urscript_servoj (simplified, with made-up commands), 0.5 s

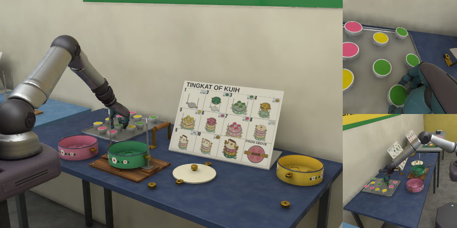R joints -20 63 5 62 -40 37 90, 719 229 31, 1 25 -97, 81 -57 -14, 25, tips 15 20 125, 15 75 125, 6 44 74, -10 40 66, -21 39 59. Torso joints 649. Base. Camera -591 -1074 659, 76 58 -30, 60 -80 -1
servoj([-0.3503, 1.0994, 0.0847, 1.0746, -0.7023, 0.6412, 1.5750])
rq_move(190)
set_thumb([0.015, 0.020, 0.125])
set_index([0.015, 0.075, 0.125])
set_middle([0.006, 0.044, 0.074])
set_ring([-0.010, 0.040, 0.066])
set_little([-0.021, 0.039, 0.059])
set_torso([0.649])
set_base([0.000, 0.000, 0.0000])

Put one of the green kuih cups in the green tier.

servoj([-0.3434, 1.0601, 0.0958, 1.0874, -0.6915, 0.6654, 1.5539])
rq_move(234)
set_thumb([0.015, 0.031, 0.122])
set_index([0.016, 0.063, 0.123])
set_middle([0.006, 0.044, 0.069])
set_ring([-0.010, 0.040, 0.061])
set_little([-0.020, 0.040, 0.055])
